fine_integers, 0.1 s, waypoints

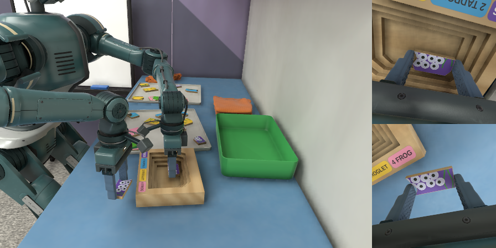R 360 -283 71, 0 0 -100, -1 -100 0, 64. L 464 -118 32, 0 -1 -100, -26 97 -1, 63. Base. Camera 601 -810 498, -13 90 -42, 99 15 3
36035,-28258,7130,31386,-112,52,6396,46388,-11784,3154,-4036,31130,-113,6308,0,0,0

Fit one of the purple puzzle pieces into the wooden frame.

36061,-28249,7158,31386,-113,54,5412,46536,-11587,2959,-4032,31127,-116,5500,-6,-1,0
